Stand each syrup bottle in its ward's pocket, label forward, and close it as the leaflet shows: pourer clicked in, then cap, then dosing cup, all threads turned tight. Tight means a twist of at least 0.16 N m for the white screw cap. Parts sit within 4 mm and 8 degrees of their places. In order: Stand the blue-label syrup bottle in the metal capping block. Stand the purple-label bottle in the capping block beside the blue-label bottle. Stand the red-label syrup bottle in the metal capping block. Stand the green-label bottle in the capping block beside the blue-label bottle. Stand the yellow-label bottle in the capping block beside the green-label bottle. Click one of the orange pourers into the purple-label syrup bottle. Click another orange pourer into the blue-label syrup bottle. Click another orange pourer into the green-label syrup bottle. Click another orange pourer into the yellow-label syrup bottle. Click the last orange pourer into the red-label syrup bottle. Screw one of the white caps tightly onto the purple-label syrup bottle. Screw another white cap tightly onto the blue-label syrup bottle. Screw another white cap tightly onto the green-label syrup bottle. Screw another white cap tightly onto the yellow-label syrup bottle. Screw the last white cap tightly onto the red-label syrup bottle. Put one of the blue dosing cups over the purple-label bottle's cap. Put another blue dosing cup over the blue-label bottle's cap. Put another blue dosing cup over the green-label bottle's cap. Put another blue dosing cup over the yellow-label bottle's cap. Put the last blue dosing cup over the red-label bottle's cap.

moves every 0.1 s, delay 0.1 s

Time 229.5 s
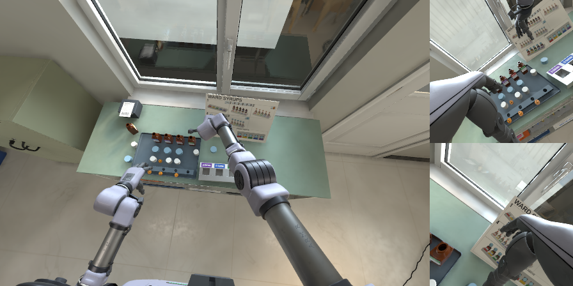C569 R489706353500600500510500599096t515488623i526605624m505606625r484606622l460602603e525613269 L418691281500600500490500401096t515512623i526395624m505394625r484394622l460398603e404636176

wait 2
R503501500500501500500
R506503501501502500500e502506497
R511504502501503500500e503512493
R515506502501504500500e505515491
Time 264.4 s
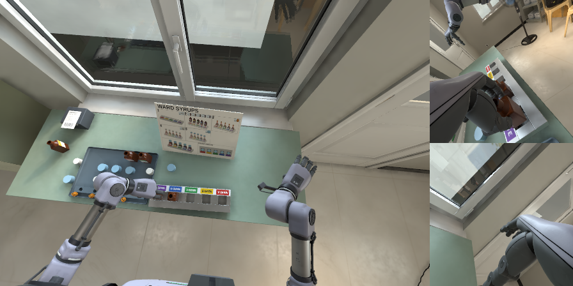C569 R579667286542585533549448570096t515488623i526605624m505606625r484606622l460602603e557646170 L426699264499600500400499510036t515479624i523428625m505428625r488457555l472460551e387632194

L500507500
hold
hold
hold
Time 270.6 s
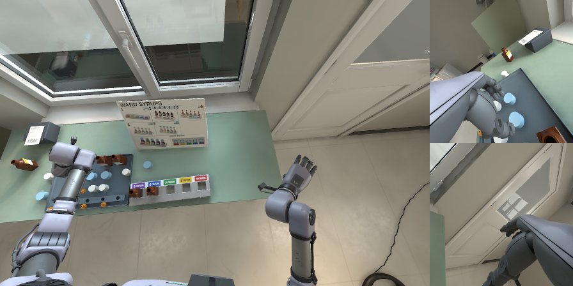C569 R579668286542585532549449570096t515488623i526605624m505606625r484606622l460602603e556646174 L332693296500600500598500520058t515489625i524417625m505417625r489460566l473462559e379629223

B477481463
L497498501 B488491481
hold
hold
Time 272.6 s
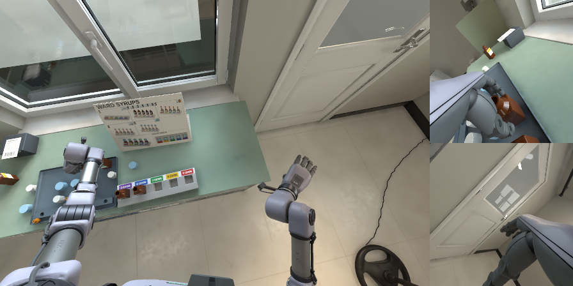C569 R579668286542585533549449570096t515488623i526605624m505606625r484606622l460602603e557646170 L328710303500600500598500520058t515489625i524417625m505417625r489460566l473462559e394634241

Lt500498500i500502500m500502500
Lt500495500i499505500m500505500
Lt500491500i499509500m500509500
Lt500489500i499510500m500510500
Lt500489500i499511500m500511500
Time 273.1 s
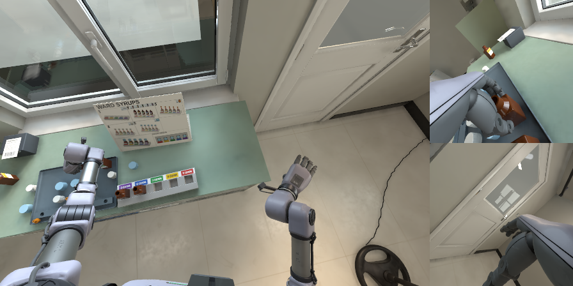C569 R579668286542585533549449570096t515488623i526605624m505606625r484606622l460602603e558646170 L328710303500600500598500520045t515483625i523423625m505423625r489460566l473462559e394634241

Lt500498500i500502500m500502500
Lt501488497i500505499m500505498r500500498l500500499
Lt502476493i499509497m500509496r500500497l500500497
Lt503472492i499513497m500512495
Lt502472491i499516496m500515495r500500497
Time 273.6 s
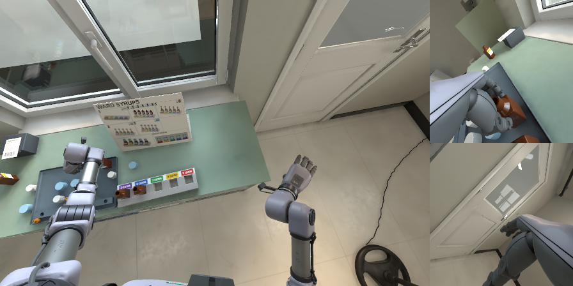C569 R579668286542585533549449570096t515488623i526605624m505606625r484606622l460602603e558646170 L328710303500600500598500520037t515479624i523427625m505427625r489460564l473462558e394634241

Lt502473492r500500497l500500498
Ll500500498
Lr500500497l500500498
L500498500t503472492l500499498
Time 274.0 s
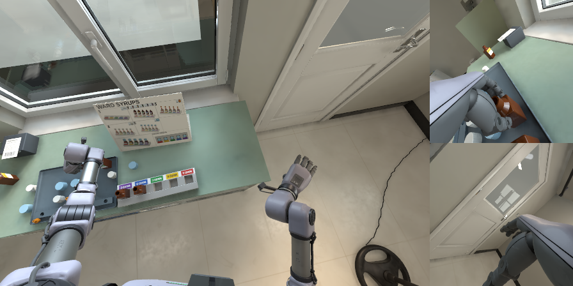C569 R579668286542585533549449570096t515488623i526605624m505606625r484606622l460602603e558646170 L328710303500600500598500520036t514478624i523427625m505427625r489460561l473462555e394634241

L499488500
L499475500r500499498l500499498
L499457500
L501444500500501500500
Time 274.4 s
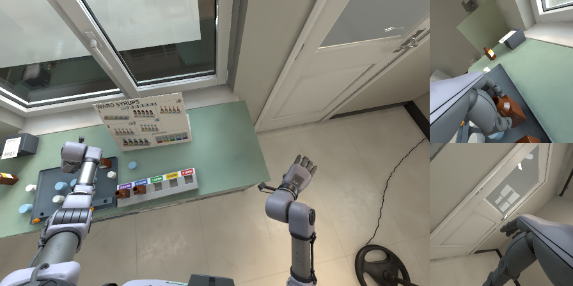C569 R579668286542585533549449570096t515488623i526605624m505606625r484606622l460602603e558646170 L328705303500600500598500520036t514479624i523427625m505427625r489460558l473461553e391633238

L509437500500507500500r500499499l500499499
L522440500499516500500
L544463498499530499500
L563489498499542499500t504472492r500499499l500499499
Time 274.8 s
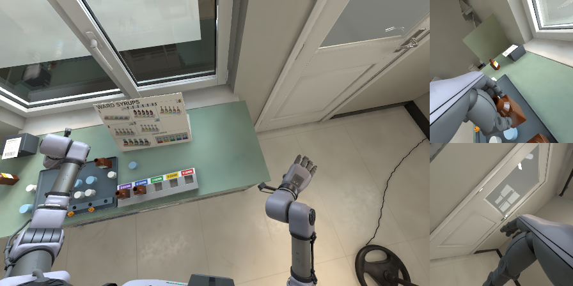C569 R579668286542585533549449570096t515488623i526605624m505606625r484606622l460602603e558646170 L332680303498600500600502509036t514479624i523428625m505427625r488458556l472460551e377625224

L572506496499548498500
L573510497499550498500
L572511498500550498500
L572511498500549499500
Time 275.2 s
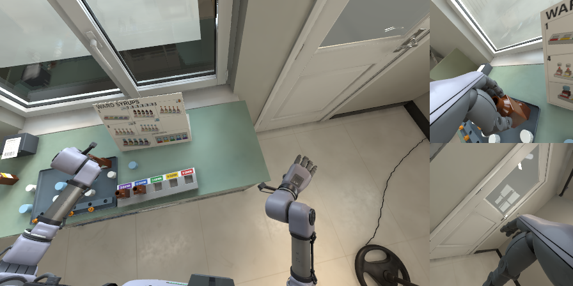C569 R579668286542585532549449570096t515488623i526605624m505606625r484606622l460602603e558646170 L360679301499600499584501446036t515479624i523428625m505428625r488457556l472459551e373620206

L573511497500550499500
L572511498500550499500
L571511498500550498500
L571510498500548498500
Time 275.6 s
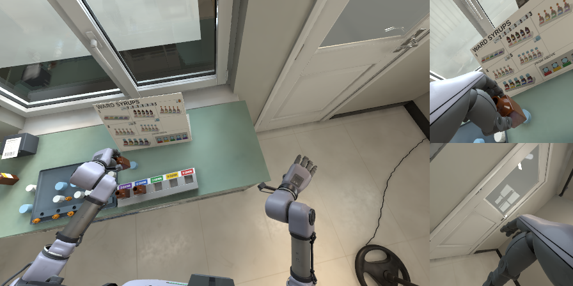C569 R579668286542585532549449570096t515488623i526605624m505606625r484606622l460602603e557646170 L390684300498600499528500404036t515479624i523428625m505428625r488457556l472459551e382628196

L572510498500550499500
L571510499500549499500
L572509499500550498500
L572509499500549498500
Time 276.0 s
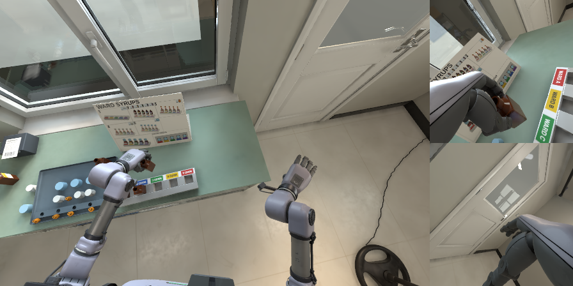C569 R579668286542585532549448570096t515488623i526605624m505606625r484606622l460602603e557646170 L419689298498600499459498409036t515479624i523428625m505428625r488457556l472459551e399641197

L570509499500548498500
L564509499500543499500
L551506499500535499500
L538504499499526499500
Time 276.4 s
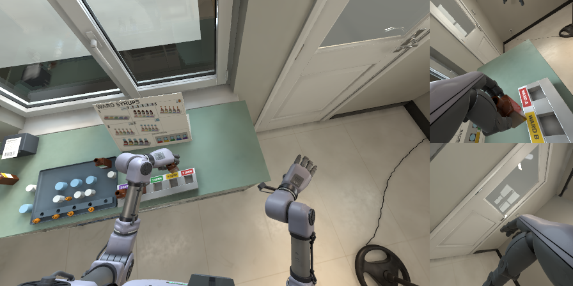C569 R579667286542585533549448570096t515488623i526605624m505606625r484606622l460602603e557646170 L448693297498600500411499454036t515479624i523428625m505428625r488457556l472459551e424651209

L518502500499514499500
L506500500
hold
hold
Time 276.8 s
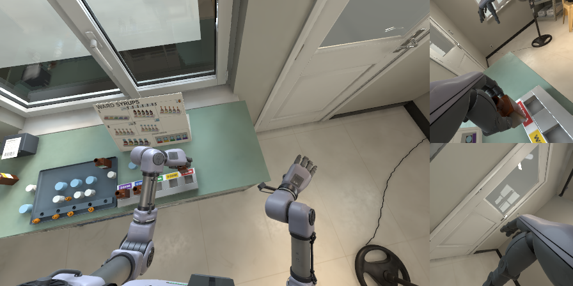C569 R579668286542585533549448570096t515488623i526605624m505606625r484606622l460602603e557646170 L458694297500600500403499478036t515479624i523428625m505428625r488457556l472459551e435652215

hold
hold
hold
L504502492
L509505484
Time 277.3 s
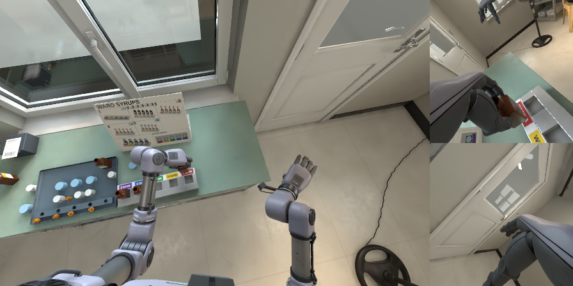C569 R579668286542585533549449570096t515488623i526605624m505606625r484606622l460602603e558646170 L458694297500600500403500477036t515479624i523428625m505428625r488457556l472459551e435652215

L513507476499501501500
L513508475
L509509481499501500500t502472492m500514496
L505511489499501500500
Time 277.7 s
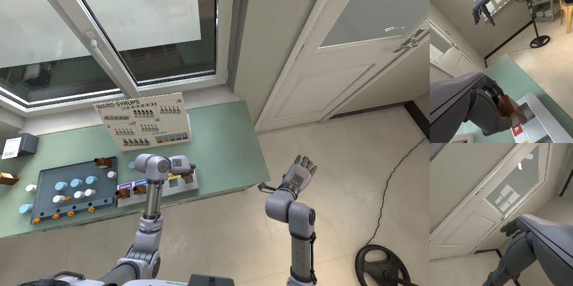C569 R579668286542585533549449570096t515488623i526605624m505606625r484606622l460602603e557646170 L462697288499600499402499478036t515479624i523428625m505428625r488457556l472459551e442652207

L502508496
L501505499
L500506500
L500507500
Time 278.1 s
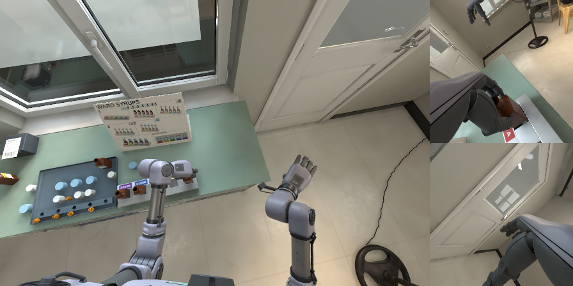C569 R579668286542585533549449570096t515488623i526605624m505606625r484606622l460602603e557646170 L464701285499600498402499479036t515479624i523428625m505427625r488457556l472459551e444652205

L500504500
hold
L500500500
hold
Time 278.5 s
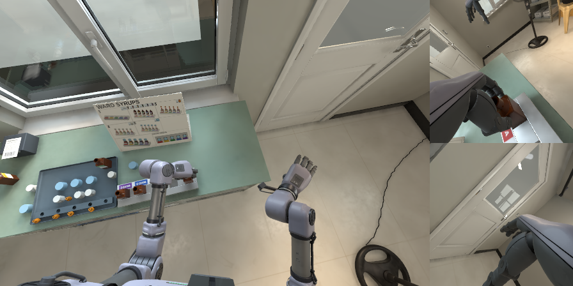C569 R579668286542585533549449570096t515488623i526605624m505606625r484606622l460602603e558646170 L464703285499600498402498479036t515479624i523428625m505428625r488457556l472459551e444652205

hold
hold
L500505500
L500510500
L500511500
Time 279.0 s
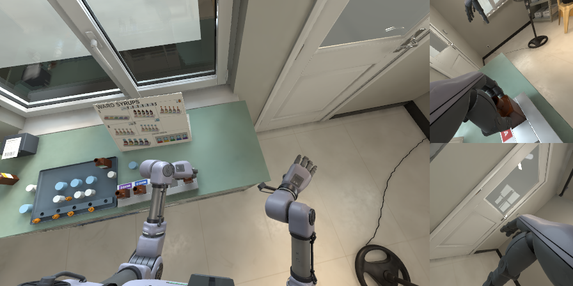C569 R579668286542585533549449570096t515488623i526605624m505606625r484606622l460602603e558646170 L464704285499600498402498479036t515479624i523428625m505428625r488457556l472459551e444652205

L500509501
L500506501
L501504500
hold
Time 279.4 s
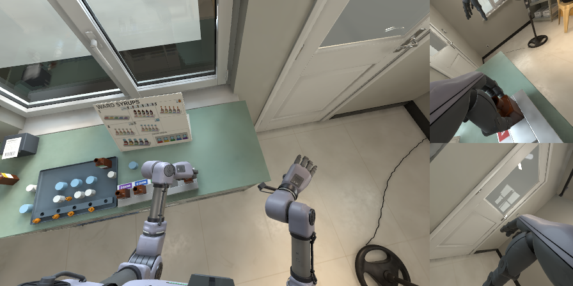C569 R579668286542585533549449570096t515488623i526605624m505606625r484606622l460602603e558646170 L464708285499600498402498479036t515479624i523428625m505428625r488457556l472459551e443652205

hold
hold
Lt501485497i500507499m500507498
Lt500499500i500500501m500501500
L500501500t500501500i500499500m500499500
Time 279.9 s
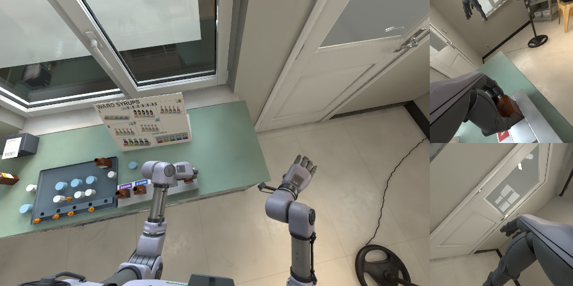C569 R579668286542585533549449570096t515488623i526605624m505606625r484606622l460602603e558646170 L464708285499600498402499479037t515480624i523428625m505428625r488457556l472459551e443652205

L500500500
Lt500499500i500499500m500499500
Lt500500499i500499500m500499500
Lt500504500i500495500m500495500r500500501
Lt500508500i501492500m500492500r500502505l500501504
Lt500508500r500503506l501503505
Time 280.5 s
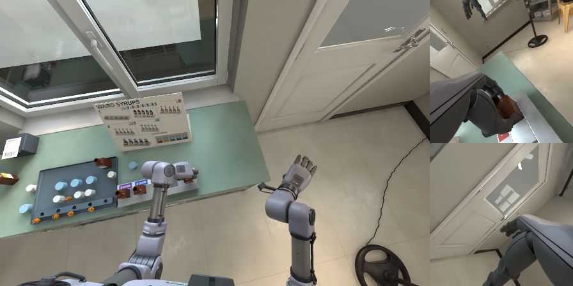C569 R579668286542585533549449570096t515488623i526605624m505606625r484606622l460602603e558646170 L464708285499600498402498479043t515483624i523425625m505425625r488457556l472459551e443652205

L500494500t500501500i500498500m500499500r500502507l501502506
L500484500t500501500i500497500m500498500r500501505l500502505
L493473501500495500500t500501500m500498500r500500504
L482463502500485500500i500498500m500497500l500500502
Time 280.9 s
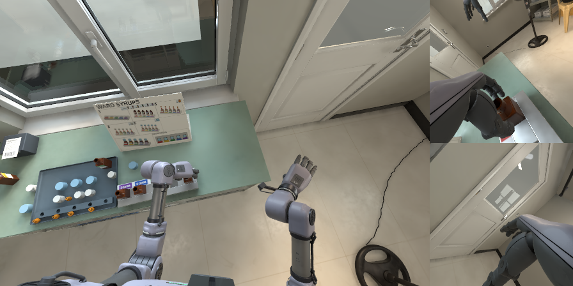C569 R579668286542585533549449570096t515488623i526605624m505606625r484606622l460602603e558646170 L464705285499600498402499479054t515488624i524419625m505420625r489460563l473462557e444652205

L465469503500473500500l500500501
L450484505500461500500r500500501
L442496506500455500500
L440500507501452500500
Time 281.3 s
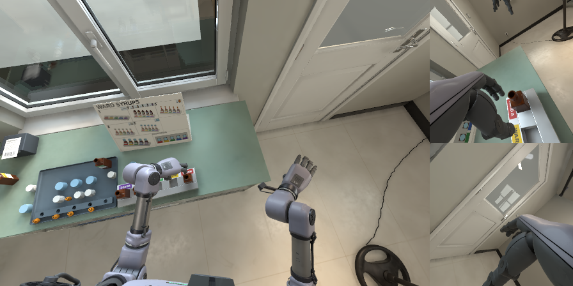C569 R579668286542585533549449570096t515488623i526605624m505606625r484606622l460602603e558646170 L450693287499600498417498445058t515490624i524417625m505417625r489460566l473463559e429650197

L440500507501452500500
L439500507501452501500
L438500507501451501500
L440501507501452501500
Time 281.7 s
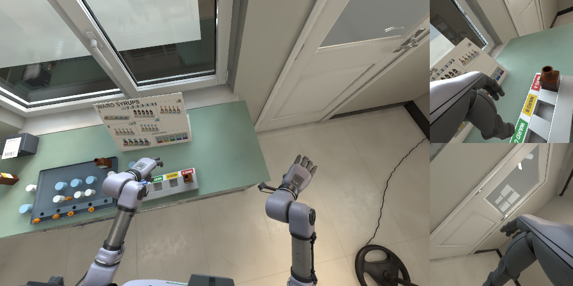C569 R579668286542585533549449570096t515488623i526605624m505606625r484606622l460602603e558646170 L425693290501600498472498404058t515490624i524417625m505417625r489460566l473463559e410643188

L440501507501452502500
L439501507501451502500
L438500508501451502500
L439500508500452502500
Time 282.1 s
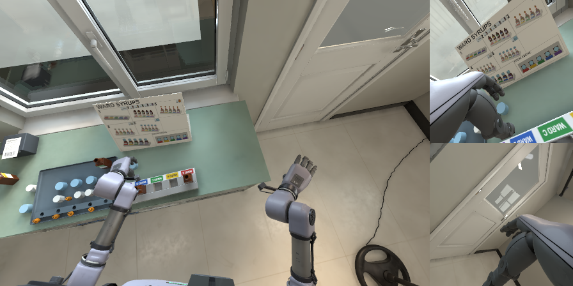C569 R579668286542585533549449570096t515488623i526605624m505606625r484606622l460602603e558646170 L399693293502600499542498409058t515490624i524417625m505417625r489460566l473463559e401639189

L439500508500452502500
L439500507500452502500
L441500506499453502500
L443500507499454502500
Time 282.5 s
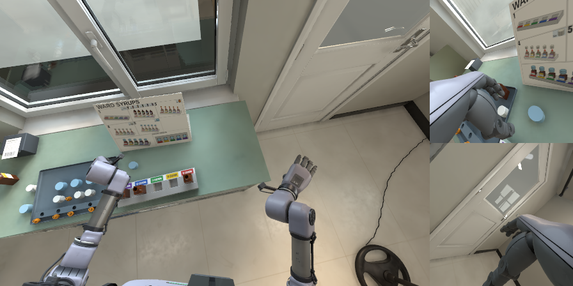C569 R579668286542585533549449570096t515488623i526605624m505606625r484606622l460602603e558646170 L374693296502600501591499458058t515490624i524417625m505417625r489460566l473463559e394639203

L452500506499461501500
L463500504499470501500
L477499502499482501500
L490500500499492501500
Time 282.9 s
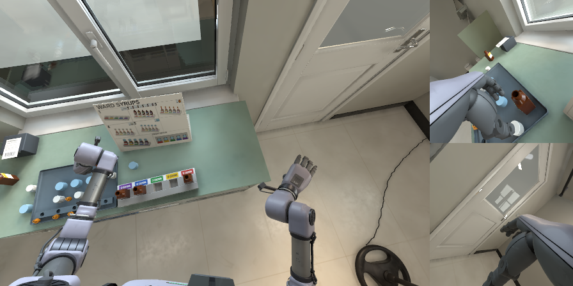C569 R579668286542585533549448570096t515488623i526605624m505606625r484606622l460602603e558646170 L354693299501600501599499512058t515490624i524417625m505417625r489460566l473463559e391637220

hold
hold
hold
hold
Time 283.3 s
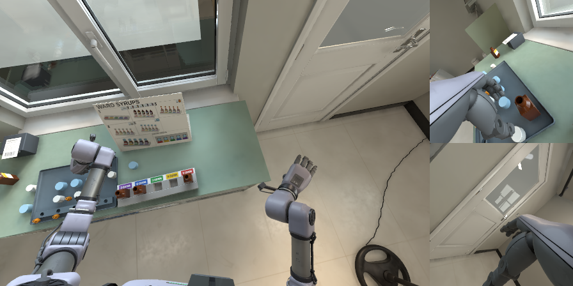C569 R579668286542585533549449570096t515488623i526605624m505606625r484606622l460602603e558646170 L351693299500600500598500519058t515490624i524417625m505417625r489460566l473463559e391637223

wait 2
L495502509
L490505517
L489514520
L491524516
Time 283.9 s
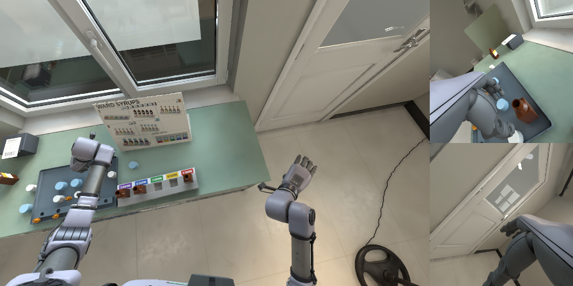C569 R579668286542585533549449570096t515488623i526605624m505606625r484606622l460602603e558646170 L349694302500600500598500519058t515490624i524417625m505417625r489460566l473463559e392637227

L495531509
L498532503
L500527500
L500520499
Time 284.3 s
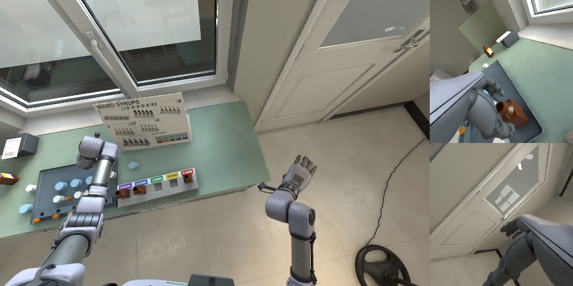C569 R579668286542585533549448570096t515488623i526605624m505606625r484606622l460602603e557646170 L346705307500600500598500519058t515490624i524417625m505417625r489460566l473463559e399639236

L500510500
hold
hold
hold
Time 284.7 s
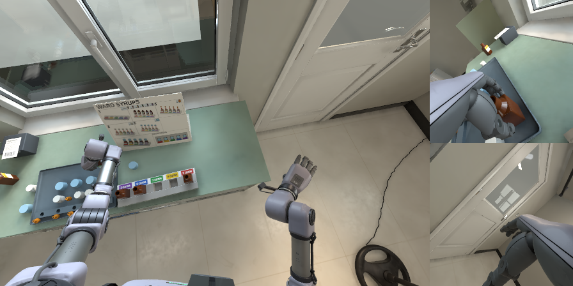C569 R579668286542585533549449570096t515488623i526605624m505606625r484606622l460602603e558646170 L346711307500600500598500519058t515490624i524417625m505417625r489460566l473463559e401639238

Lt500498500i500502500m500502500
Lt500494500i500505500m500505500
Lt500491500i499508500m500509500
Lt500489500i499510500m500510500
Lt500489500i499511500m500511500
Lt500498500i500502500m500502500
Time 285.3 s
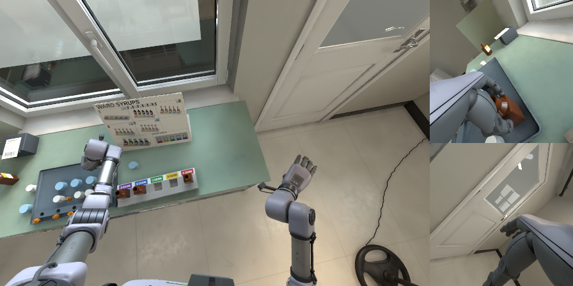C569 R579668286542585533549449570096t515488623i526605624m505606625r484606622l460602603e558646170 L346711307500600500598500519042t515482624i523424625m505425625r489460566l473463559e401639238

Lt501488498i500505499m500505498r500500498l500500499
Lt502477494i499509498m500509496r500500497l500500497
Lt503472492i499512497m500512495
Lt503471491i499515496m500515495r500500497
